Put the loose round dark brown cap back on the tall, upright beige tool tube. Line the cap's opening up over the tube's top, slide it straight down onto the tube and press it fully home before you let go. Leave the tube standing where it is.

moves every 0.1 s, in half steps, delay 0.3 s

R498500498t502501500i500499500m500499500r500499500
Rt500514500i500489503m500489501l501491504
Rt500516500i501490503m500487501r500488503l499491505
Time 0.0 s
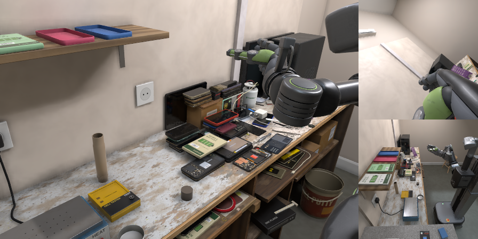C527 R539538410432488572573496568084t516498613i525600610m507602614r489602610l471598591e619556389

Ri503492502m500489500r500483503l495491504
Ri502484502m500492499r498483503l497486504
Ri501484501r497483501l497486504
Ri499484500r496483500l498485502
Ri498484499r498483498l500486501
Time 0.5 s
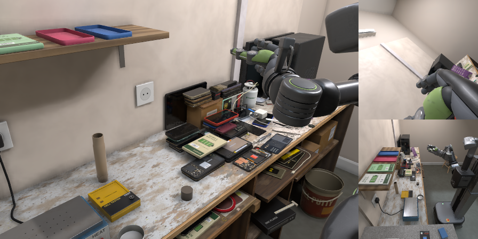C527 R539538410432488572573496568058t517513613i527587613m506588615r488586613l467585597e619556389

Ri498484497r500484497l502486500
Ri498485496r502484496l504487498
Ri498485495r502485494l505488497
Ri498487494r502485493l505488496
Ri499490495r502486492l504489495
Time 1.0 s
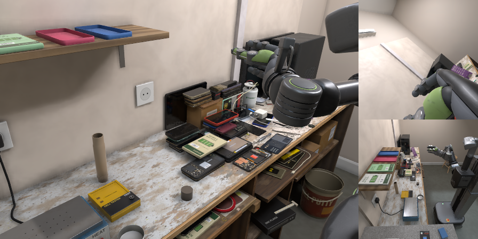C527 R539538410432488572573496568043t517514613i525560611m506586614r486560611l468562599e619556389

Ri499494496r502487491l504489494
Ri499496496r502490492l504490493
Ri499497497r501493493l504490493
R497498496i499497496r500496494l503493493
R497498495i499497496r500497495l502495494
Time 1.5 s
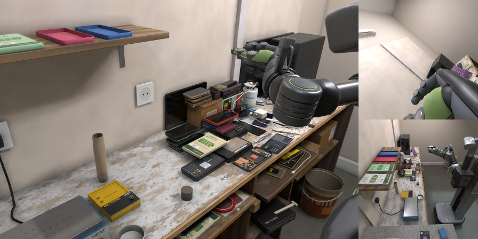C527 R539538410432488572573496568035t517514613i523546604m506586614r489539599l475545591e619556389

Ri499497496r500498496
Ri500497496r500498495l501498496
Ri500498496l501499496
Ri500498496r500499496l501499496
R496502501i500499496r500499496l501499496
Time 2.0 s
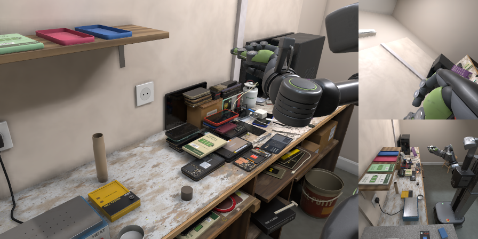C527 R538538409432488572573496568033t517514613i522541598m506586614r489534591l478536582e618556389

R489514508499496496500i500499496r500500496l501499496e499514515
R482532520498490492500i500499496r500500496l500499496e501530526
R469552531498484488500r500500496l500500496e506538529
R461568538499480484500r500500495l500500496
R455580540498476480500r500500495l500500496
R453588542497472476500r500500495l500500496
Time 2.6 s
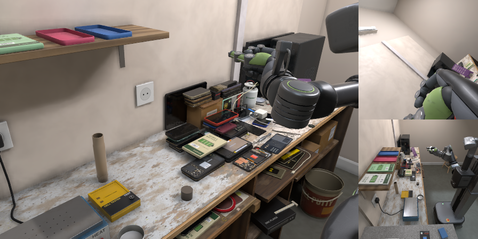C527 R536542412429491569570494571032t517514613i522538590m506586614r489533584l478534575e619561393

R457590541495470476500r500500495l500501496
R461590538495468475500r500501496l500501496
R464590536495468475500r500501496l500501496
R467590531497468474500r500501496l500501496
R475594526497468474500r500501496l500501496
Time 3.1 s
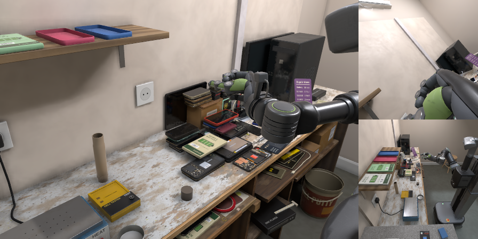C527 R525564423415507552550485585032t517514613i522538590m506586614r489533576l478535568e624574399

R482594520497468474500r500501496l500501497
R488594513495468475500r500502496l499501497
R495598507495468475500r500502496l499502497
R504598497495468476500r500502496l499502497
R510598490497470476500r500502496l499502497
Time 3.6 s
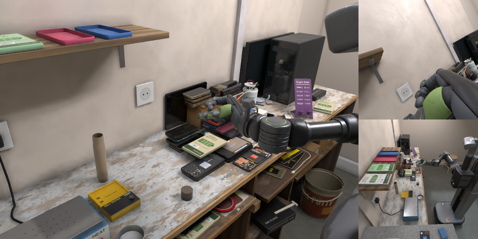C527 R518588429408529526521480596032t517514613i522538590m506586614r489534570l477537562e632589399

R518598478497470474500r500502497l499502497
R522598469497470474500r500502497l499502497
R524592465496472478500r499503497l499502497
R518580466496476480500r499503497l499502498
R506570470499480484500r499503497l500502498
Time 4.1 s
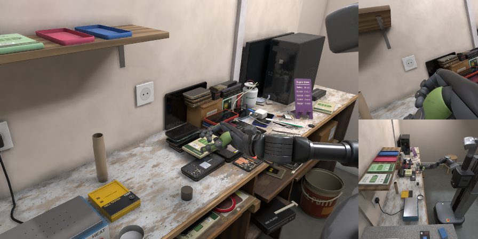C527 R520614426413549500490482598032t517514613i522538590m506586614r489538563l475540557e641607391

R494556479500484488500r500503497l500501499
R487542486498490492500
R486528493499494494500r500502498
R491514496r500501499
hold
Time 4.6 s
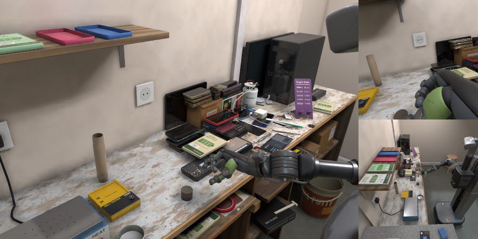C527 R523632419422560484471487595032t517514613i522538590m506586614r488543559l475542554e643609388

hold
R496500499
R482510500500500498500
R465522499
R455532499
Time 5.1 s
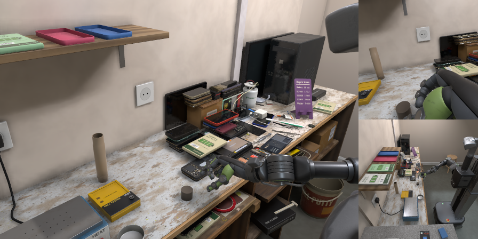C527 R522635418423561482469488594032t517514613i522538590m506586614r488544558l475542554e642607390

R451538500
R455536499
R462532495
R475524495
R485518495
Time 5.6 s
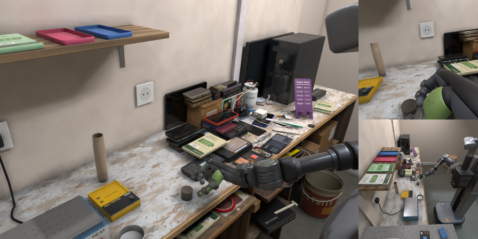C527 R513642418424562482468488594032t517514613i522538590m506586614r488544558l475542554e627591402

R494508499
R498502498
hold
hold
Rt498509501m500494500
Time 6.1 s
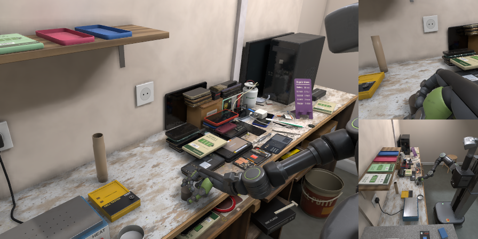C527 R508647418423562482469488594032t517514613i522538590m506586614r488544558l475542554e620589405

Rt495503501m501497501
Rt496503501m501497501
Rt498503501m501497501
Rt499503501
Rt500503501m500497501
Rt501505501m500497501
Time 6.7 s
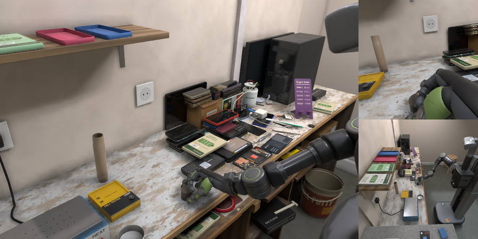C527 R508647418423562482469488594026t512518614i522538590m507582615r488544558l475542554e620589405

Rt501507500m500497501
Rt502510500m500497501
Rt502512499m500497501
Rt503514498m500497501
Rt503515497m500496500
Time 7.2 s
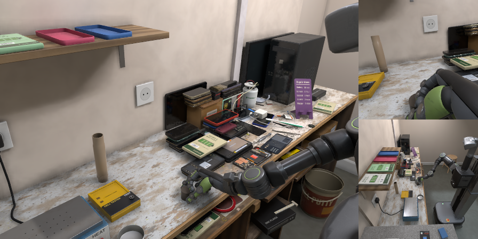C527 R508647418423562482469488594017t513525616i522538590m508577617r488544558l475542554e620589405

Rt502515498m500494500
R498490498t502515497
R498472498
R494446499t502515497
R486424503500502500500t502515497e511474492
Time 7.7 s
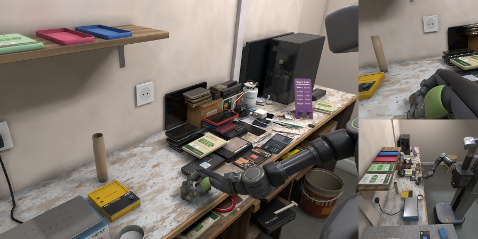C527 R508647418423562482469488594015t514528616i522540591m508577618r488544558l475542554e621589405

R467412511500506500500
R445414521500508500500
R422424530502510500500
R409438535502510500500
R405442533500512500500
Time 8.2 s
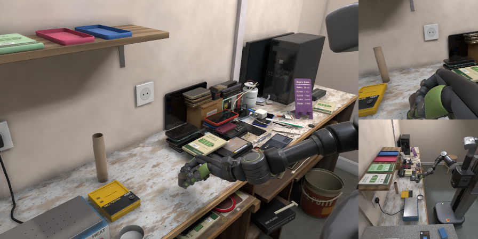C527 R503631420423562484471489595014t513529616i522540591m508578618r488544558l475542554e618580404

R405442533500512500500
R407438533500512500500
R409434535500512500500
R415436533500512502500e413480471
R419440533502512502500e417494472
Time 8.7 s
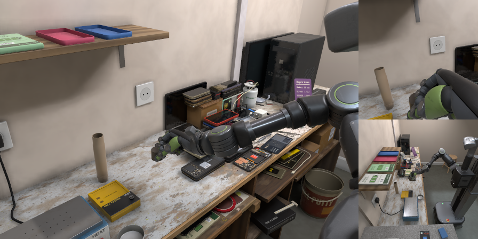C527 R480615429422562491480489597014t513529616i522541592m508578618r488544558l475542554e592565401

R427458525
R434470515502506500500
R444486507500506500500
R460494502
R476500503
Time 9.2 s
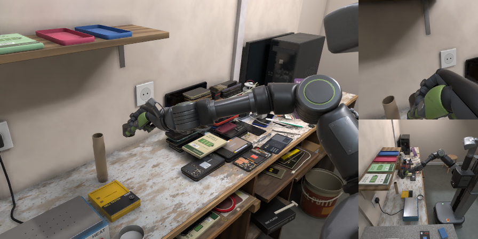C527 R460602436421562497488488599014t513529616i522541592m508578618r488544558l475542554e572564394

hold
hold
hold
R502498498
hold
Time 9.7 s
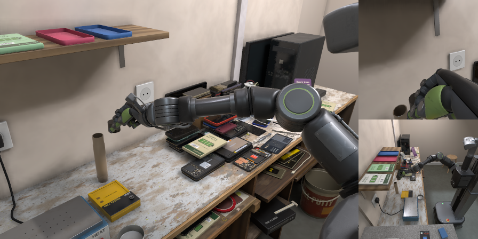C527 R452601437421562499490489599014t513529616i522541592m508578618r488544558l475542554e566566393

R491498498502502500500
R477498496504500499500
R462500493504500499500
R454502493506500501500
R454506493506500501500
R462508491
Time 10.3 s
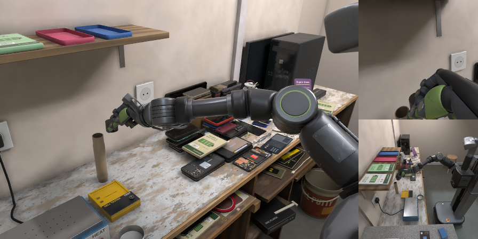C527 R448601437422562500490487599014t513529616i522541592m508578618r488544558l475542554e562568391

R472510493
R485510497502500500500
R494508499
R498504498
hold
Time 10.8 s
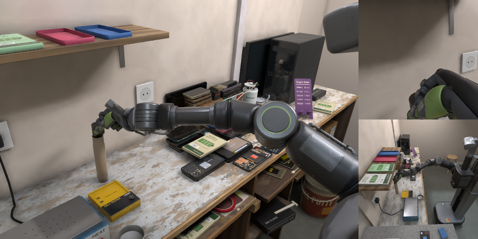C527 R439604436422562502490484598014t513529616i522541592m508578618r488544558l475542554e553576387

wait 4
R504496499
hold
hold
hold
R499500496
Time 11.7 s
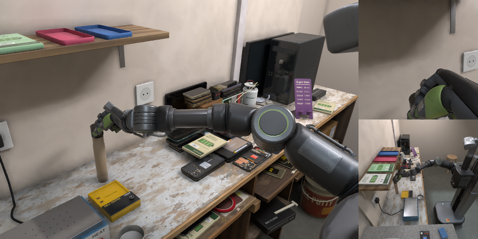C527 R439604436422562502490484598014t513529616i522541592m508578618r488544558l475542554e553576387

R499502494
R499502494
R499502496
hold
hold
hold
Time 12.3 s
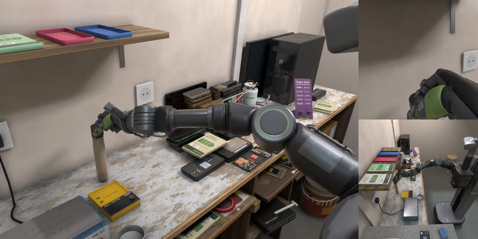C527 R439605436422562502490484598014t513529616i522541592m508578618r488544558l475542554e553576387

R502500498500500502500
R502500500
R502502500
R502502500
R502504498
R502504498
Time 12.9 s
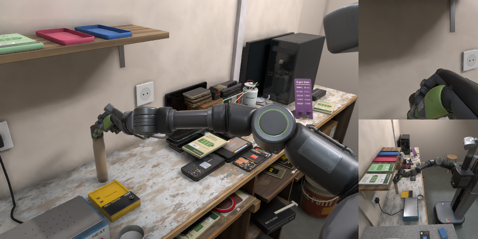C527 R439605436421562502490484598014t513529616i522541592m508578618r488544558l475542554e553576387

R500504498
hold
hold
hold
R500500498
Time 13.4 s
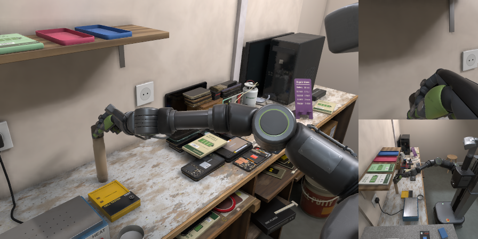C527 R439605436421561502490484598014t514529616i522541592m508578618r488544558l475542554e553576387

R500496498
R500494498
R500492498
hold
hold
hold
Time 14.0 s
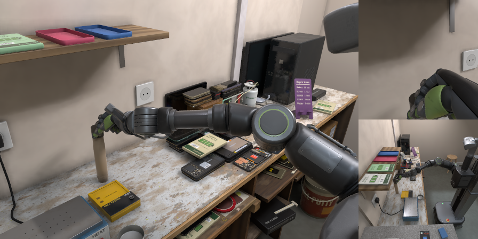C527 R439605436421562502490484598014t513529616i522541592m508578618r488544558l475542554e553576387

R500498498
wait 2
R499500496
R499502496498500500500
R500504498
R502504498
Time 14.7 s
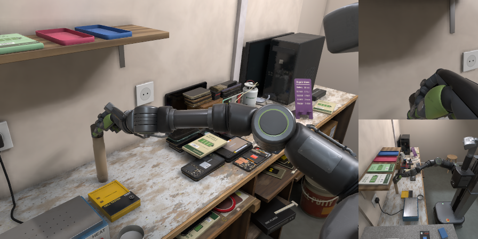C527 R439605436421562502490484598014t513529616i522541592m508578618r488544558l475542554e553576387

R502504498
R502504498
hold
hold
Rt504513498
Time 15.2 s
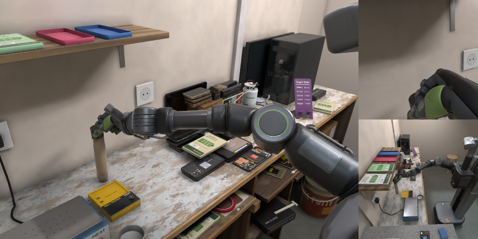C527 R439606436421561502490484598014t513529615i522541592m508578618r488544558l475542554e553577387

R500502498t506514497i500498498
hold
R500500498t507514497
R500498498
hold
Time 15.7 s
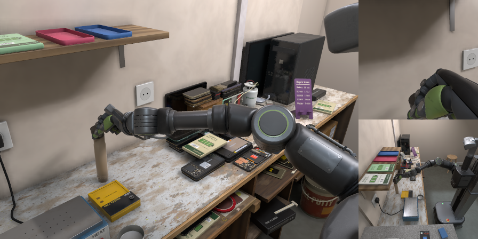C527 R439606436421562502490484598014t514530615i522541592m508578618r488544558l475542554e553577387

R500498500
hold
R500498498
R500498498
hold
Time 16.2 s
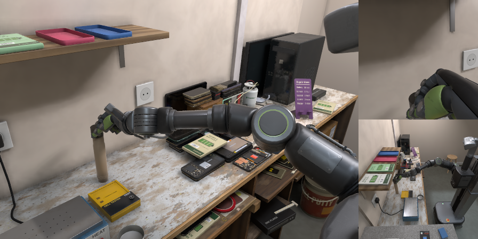C527 R439605436421562502490484598014t516530615i522541592m508578618r488544558l475542554e553577387

hold
R498496498500500492500
R493494497501500484500
R491494498502500481500t499509498
R493498495501500484500t497508498
R500500498500500490500t495508498
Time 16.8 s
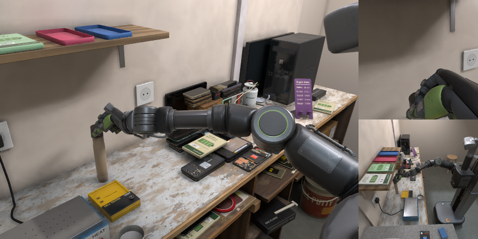C527 R439605436424564502490485598014t516530615i522541592m508578618r488544558l475542554e551578386

R505500497t496508498
R508498498t497507499
R506498499500500502500t501506499
R504500499502500508500
R504502499500500512500
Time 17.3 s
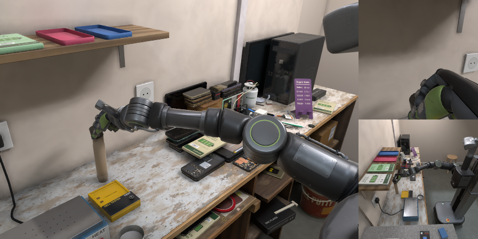C527 R438606436430572502488486598014t510529615i522540591m508578618r488544558l475542554e548580384

R504504499501500516500
R504506497499500516500
hold
hold
hold
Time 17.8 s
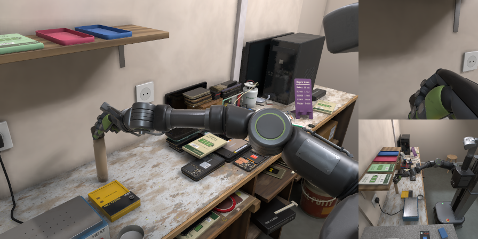C527 R439606436424565503490484598014t511529615i522540591m508578618r488544558l475542554e552577387

R502504498
R502510498
R502518498
R502520498
R500518498
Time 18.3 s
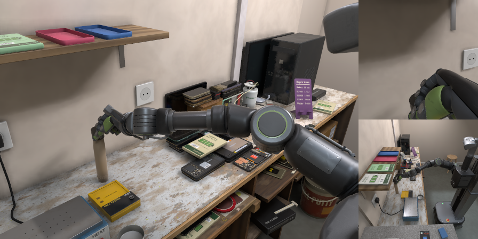C527 R439607436422563502490484598014t511528615i522540591m508578618r488544558l475542554e552577387

R500514498
R500516498
R498522498
R496528499
R494536499t505507500
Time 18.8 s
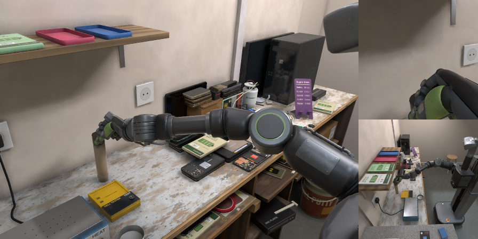C527 R439612436422563502490484598014t511529615i522540591m508578618r488544558l475542554e552578387

R494544501t507506500
R492552502t508506500
R490558502t508512499
R488560502t506514498
R488562502t503515497
